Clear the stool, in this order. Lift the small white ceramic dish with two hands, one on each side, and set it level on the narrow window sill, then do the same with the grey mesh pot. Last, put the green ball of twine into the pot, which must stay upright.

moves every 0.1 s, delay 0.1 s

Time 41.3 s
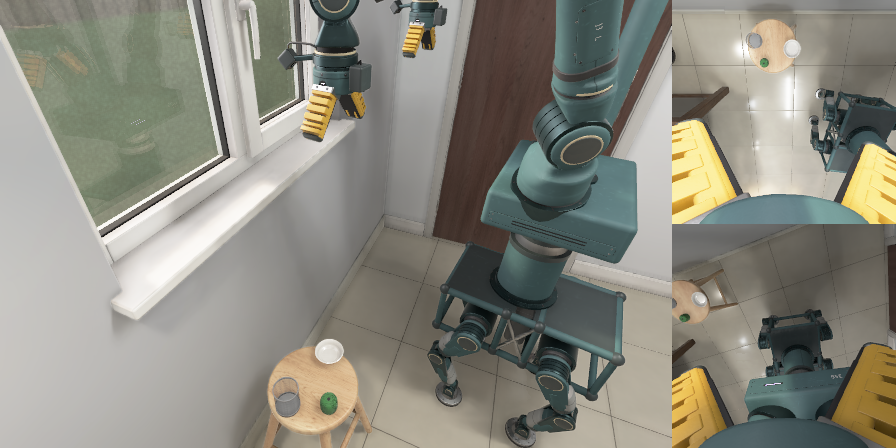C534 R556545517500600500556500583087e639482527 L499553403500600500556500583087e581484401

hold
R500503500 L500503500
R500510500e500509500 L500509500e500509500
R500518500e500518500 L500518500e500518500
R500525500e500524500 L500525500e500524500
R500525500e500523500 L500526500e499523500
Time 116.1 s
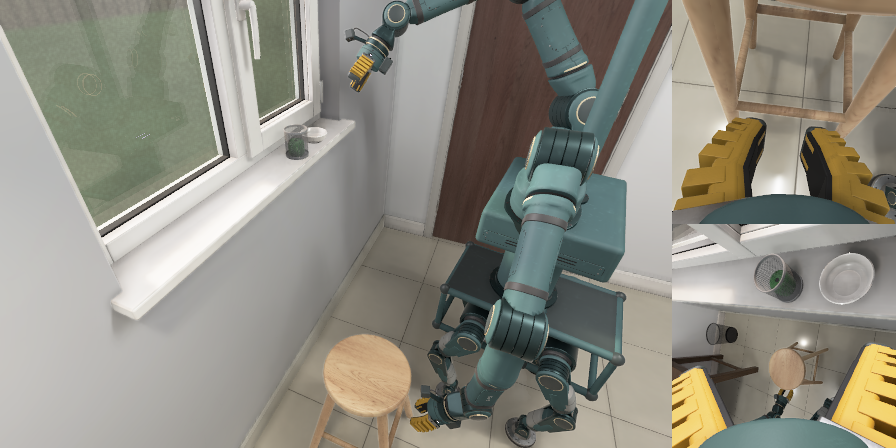C534 R512563508443576468509544590087e621504526 L559760387442578523542505591030e585638364

L522516540505491490500
L513515542505489490494
L501512541505487491500
L490508535503487492497
L484504525502489495500
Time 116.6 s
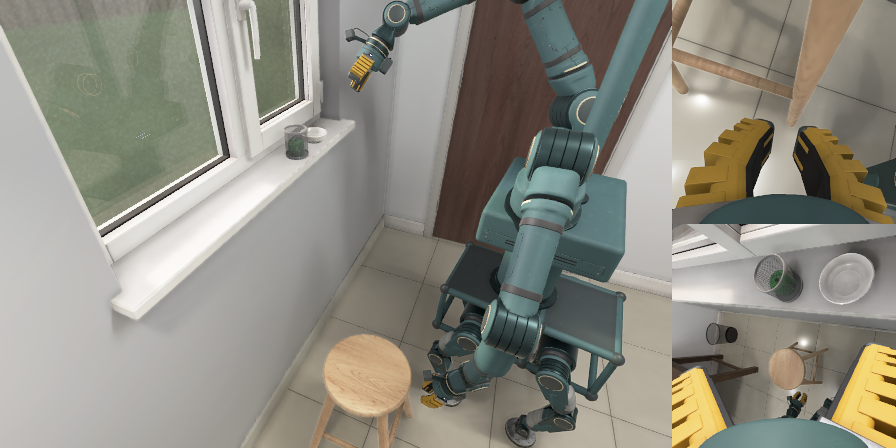C534 R512563508443576468509544590087e621504526 L569768407452585521525491596020e586646371

L486502516501493497500
L492501506500496499500
hold
hold
hold
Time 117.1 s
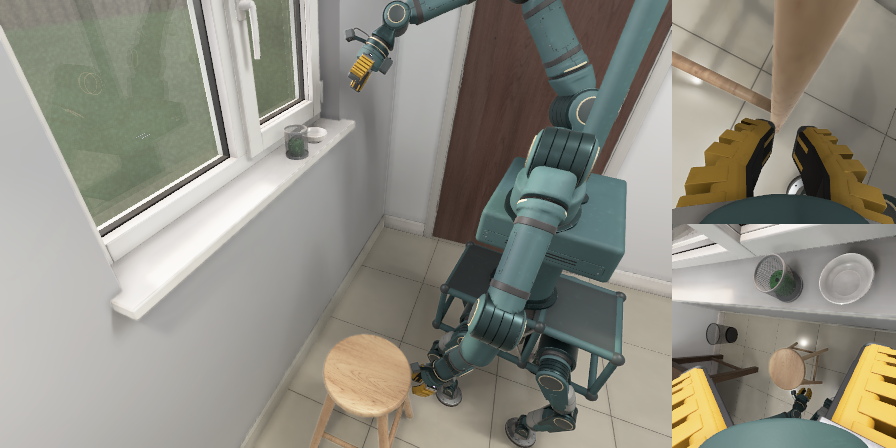C534 R512563509443576468509544590087e621504526 L564769415454587517513488598018e582648376

L497501500500500500495
L495502500
L492504501
L490505501
L488505501
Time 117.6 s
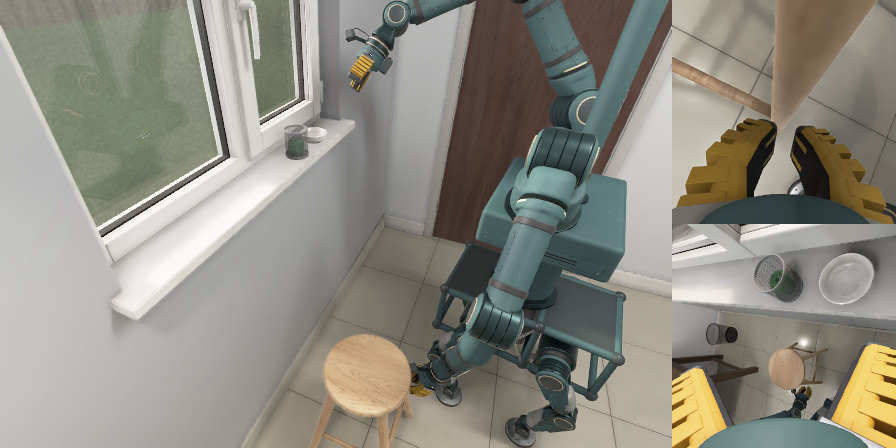C534 R512563508443576468509544590087e621504526 L561770415454587517513488598015e581648377

L487505499
L486503498499498500500e498502504
L486502498499496500500
L483501495498495500500
L479501493498494500500
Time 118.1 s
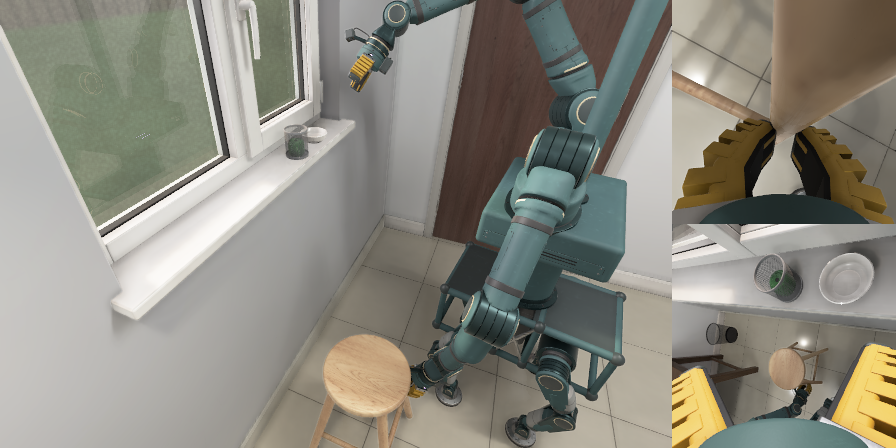C534 R512563509443576468509544590087e621504526 L556772415454588515510488599017e580649380

L476500492498494501500
L476500490498494501500
L479500491498495501500
L482501491498496501504
L486500492498497502490
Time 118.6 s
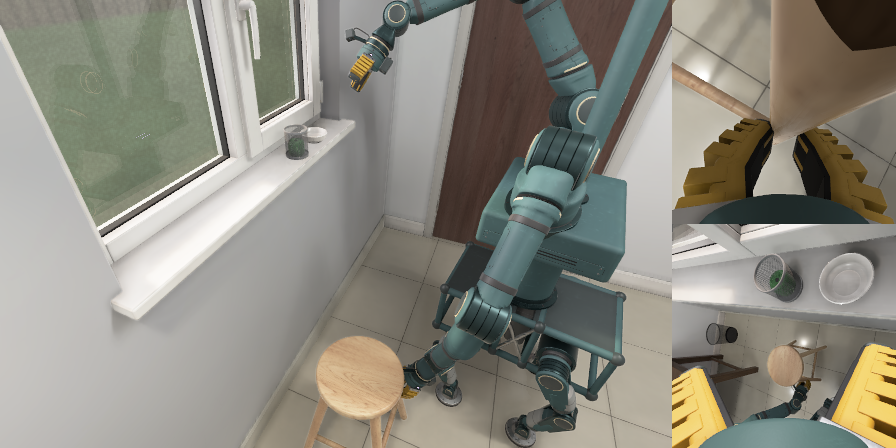C534 R512563509443576468509544590087e621504526 L551772414455589510503490599020e577649382

hold
L491500494499499501500
L495501496500500500497
hold
L495501496499499501500
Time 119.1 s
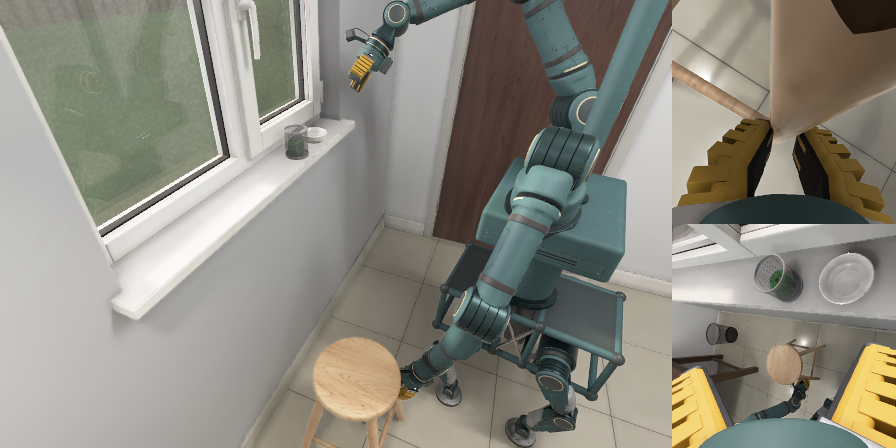C534 R512563509443576468509544590087e621504526 L549772413454588510502490599018e576649382

hold
hold
L492500496
L488501495499499501494
L482501493499498502500
